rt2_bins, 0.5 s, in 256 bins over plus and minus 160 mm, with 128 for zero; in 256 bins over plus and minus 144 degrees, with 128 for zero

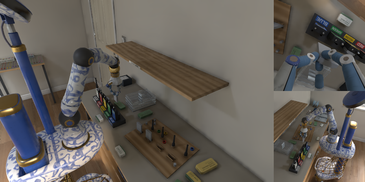R 424 193 256, 0 4 -100, 0 100 4, 9, tips 0 -9 145, 13 7 146, -12 7 146. Base. Camera 15 -806 915, 43 74 -51, 86 -52 -2

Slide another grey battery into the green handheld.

0 119 169 99 129 128 127 237 128 127 129 128 128 128 129 129 128 128 128 128
